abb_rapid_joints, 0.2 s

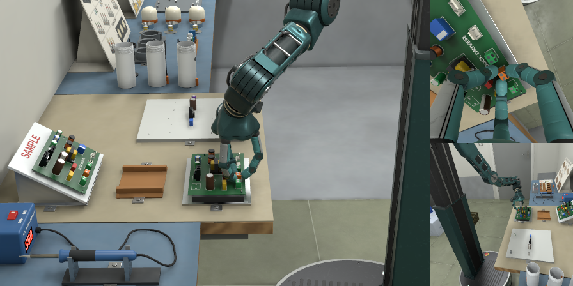R joints -64 24 52 -35 -96 -61, 302 313 30, -2 -1 -100, -60 80 0, 14, tips 0 -15 152, 14 8 153, -13 8 152. Torso joints 833. Base. Camera 115 1656 749, 15 -89 -43, -99 -16 -2
MoveAbsJ [-63.7,23.9,51.7,-34.5,-96.0,-60.6], vmax, fine, tool0;
g_MoveTo 14.2;
Set_thumb [0.0,-14.6,152.4];
Set_index [14.1,8.1,152.6];
Set_middle [-13.3,7.7,152.1];
Set_torso [833.0];
Set_base [0.0,0.0,0.0];

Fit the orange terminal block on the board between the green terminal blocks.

MoveAbsJ [-63.7,23.9,51.6,-34.5,-95.9,-60.5], vmax, fine, tool0;
g_MoveTo 17.0;
Set_thumb [0.0,-16.5,152.3];
Set_index [15.5,9.1,152.6];
Set_middle [-14.8,8.7,152.1];
